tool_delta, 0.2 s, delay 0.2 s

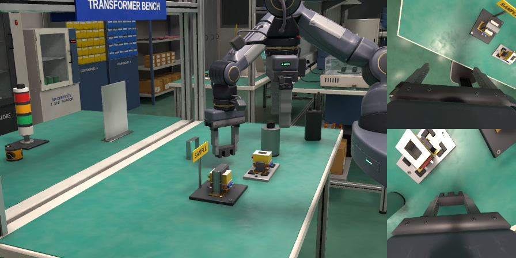R 85 373 1234, 0 100 0, -86 0 -52, 56. L 170 191 861, 0 100 0, 4 0 100, 110. Base. Camera 429, -1 24 97, 100 2 0

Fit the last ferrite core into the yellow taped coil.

R543477457500500467490 L500500500500500500500 B500500500
